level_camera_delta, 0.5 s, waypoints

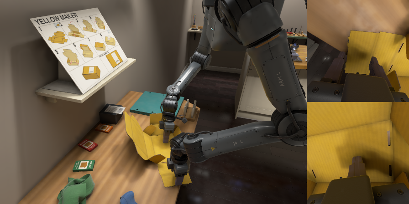R 65 733 822, -10 97 -20, -17 19 97, 0. L 97 708 569, -2 99 12, -17 -12 98, 56. Base. Camera 1569, 0 51 86, 100 0 0

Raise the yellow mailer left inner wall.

R500509499500500501500 L499525499498500500499 B500500500
